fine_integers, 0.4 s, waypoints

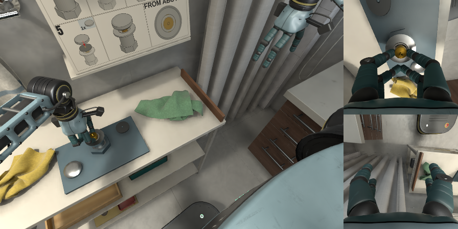R 348 -451 286, 0 0 -100, 0 100 0, 112, tips 19 -66 131, 19 66 131, -19 66 131, -19 -66 131. L 540 148 91, -1 0 -100, -95 32 1, 18, tips 19 17 131, 19 -17 131, -19 -5 127, -19 6 127. Base. Camera 144 81 630, 47 -33 -82, -58 -82 0
34765,-45065,28640,21,-31398,-18,11170,1859,-6584,13116,1857,6568,13122,-1857,6568,13122,-1857,-6568,13122,54048,14825,9081,18242,-25550,-101,1816,1871,1687,13059,1857,-1749,13081,-1857,-535,12676,-1857,568,12657,0,0,0

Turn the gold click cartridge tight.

34787,-45086,28597,21,-31405,-11,11170,1859,-6583,13117,1857,6567,13123,-1857,6567,13123,-1857,-6567,13123,54380,14697,9030,15031,-27598,-7,325,1864,-46,12345,1957,853,11882,-1857,663,11977,-1857,-701,11985,-12,4,1
